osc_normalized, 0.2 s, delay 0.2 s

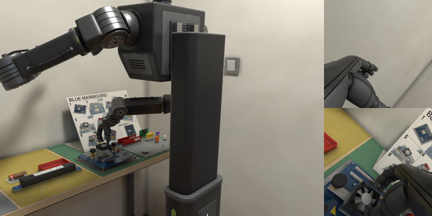R 430 -31 895, 0 1 -100, 100 -2 0, 37, tips 12 14 104, 20 63 105, 5 63 106, -8 34 55, -18 33 50. L 582 74 1306, -12 -98 17, -96 7 -27, 81, tips 13 10 103, 18 -89 104, 3 -89 105, -11 -90 102, -24 -88 86. Base. Camera -622 763 1330, 64 -74 -21, -75 -66 2

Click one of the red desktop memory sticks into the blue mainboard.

[0.115, -0.260, -0.001, -0.011, -0.017, 0.014, 0.25, -0.007, -0.036, 0.005, 0.002, -0.007, 0.002, 0.000, -0.007, 0.005, 0.000, 0.000, 0.006, 0.002, 0.000, 0.010, 0.001, -0.005, 0.000, 0.000, 0.000, 0.000, -1.00, 0.000, 0.000, 0.000, 0.000, 0.000, 0.000, 0.000, 0.000, 0.000, 0.000, 0.000, 0.000, 0.000, 0.000, 0.000, 0.000, 0.000, 0.000]
